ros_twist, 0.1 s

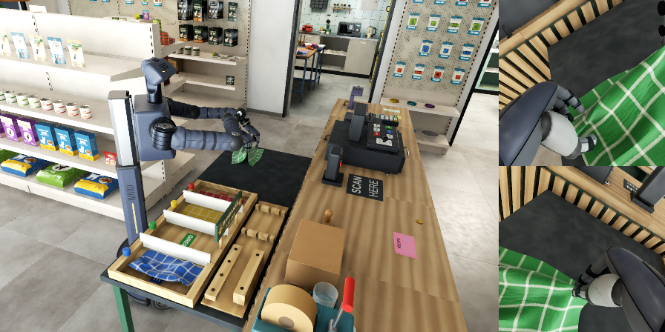R 560 61 89, 13 13 -98, 78 -63 2, 0, tips 15 42 126, 17 55 127, 7 45 63, -10 43 56, -22 42 51. L 639 202 37, -9 -16 -98, -81 59 -2, 23, tips 15 -20 124, 16 -73 125, 7 -44 74, -10 -40 66, -21 -39 59. Base. Camera 16 -1577 929, 28 83 -49, 95 -30 5

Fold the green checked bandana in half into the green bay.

right_twist: {linear: {x: 0.000, y: 0.000, z: 0.000}, angular: {x: 0.00, y: 0.00, z: 0.00}}
right_gripper: {position: 0.000}
right_thumb: {thumb_x: 0.000, thumb_y: 0.000, thumb_z: 0.000}
right_index: {index_x: 0.000, index_y: 0.000, index_z: 0.000}
right_middle: {middle_x: 0.000, middle_y: 0.000, middle_z: 0.000}
right_ring: {ring_x: 0.000, ring_y: 0.000, ring_z: 0.000}
right_little: {little_x: 0.000, little_y: 0.000, little_z: 0.000}
left_twist: {linear: {x: 0.015, y: -0.006, z: -0.024}, angular: {x: 0.00, y: 0.00, z: 0.00}}
left_gripper: {position: 0.024}
left_thumb: {thumb_x: 0.002, thumb_y: 0.022, thumb_z: 0.009}
left_index: {index_x: 0.002, index_y: -0.030, index_z: 0.008}
left_middle: {middle_x: -0.010, middle_y: 0.000, middle_z: 0.006}
left_ring: {ring_x: 0.000, ring_y: 0.000, ring_z: 0.000}
left_little: {little_x: 0.000, little_y: 0.000, little_z: 0.000}
cmd_vel: {linear: {x: 0.000, y: 0.000}, angular: {z: 0.00}}
